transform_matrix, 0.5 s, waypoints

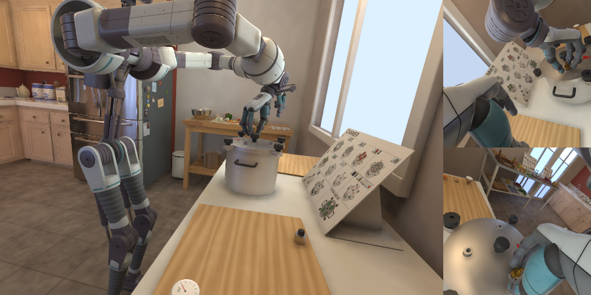R 612 14 1075, 3 3 -100, -75 -66 -4, 20, tips 21 38 153, 34 78 154, 9 78 155. L 691 253 1150, -1 0 -100, -62 78 0, 37, tips 21 -19 154, 21 -97 155, 9 -55 93. Base. Camera 646 -895 1213, -18 96 -24, 98 20 8
right matrix: 0.661 -0.750 0.029 0.612 -0.751 -0.660 0.027 0.014 -0.002 -0.040 -0.999 1.075; gripper: 0.020; thumb: 0.021 0.038 0.153; index: 0.034 0.078 0.154; middle: 0.009 0.078 0.155
left matrix: -0.783 -0.623 -0.007 0.691 -0.623 0.783 -0.003 0.253 0.008 0.002 -1.000 1.150; gripper: 0.037; thumb: 0.021 -0.019 0.154; index: 0.021 -0.097 0.155; middle: 0.009 -0.055 0.093
base: 0.000 0.000 0.000

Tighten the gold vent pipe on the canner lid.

right matrix: 0.591 -0.806 0.034 0.612 -0.807 -0.590 0.022 0.015 0.002 -0.041 -0.999 1.076; gripper: 0.010; thumb: 0.021 0.043 0.153; index: 0.034 0.074 0.154; middle: 0.009 0.072 0.155
left matrix: -0.783 -0.623 -0.007 0.691 -0.623 0.783 -0.004 0.253 0.008 0.001 -1.000 1.150; gripper: 0.036; index: 0.021 -0.096 0.155; middle: 0.009 -0.054 0.093
